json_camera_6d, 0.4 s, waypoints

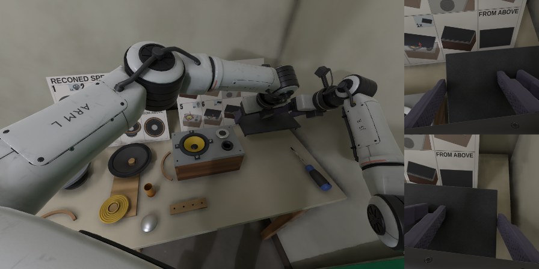R 333 -84 648, -22 12 97, 97 -3 23, 96. L 191 -67 630, -1 23 97, 97 -22 6, 96. Base. Head 18 46. Camera 535, 0 -70 -72
{"right": {"position": [0.333, -0.084, 0.648], "rotation": [-0.062, -0.992, 0.112, 0.973, -0.035, 0.227], "gripper": 0.096}, "left": {"position": [0.191, -0.067, 0.630], "rotation": [-0.224, -0.948, 0.225, 0.975, -0.215, 0.064], "gripper": 0.096}, "base": [0.000, 0.000, 0.000], "head": [0.318, 0.801]}

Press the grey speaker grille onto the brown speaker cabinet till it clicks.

{"right": {"position": [0.273, -0.094, 0.599], "rotation": [-0.064, -0.992, 0.113, 0.970, -0.036, 0.241], "gripper": 0.094}, "left": {"position": [0.142, -0.077, 0.579], "rotation": [-0.224, -0.947, 0.230, 0.975, -0.218, 0.053], "gripper": 0.094}, "base": [0.000, 0.000, 0.000], "head": [0.317, 0.801]}
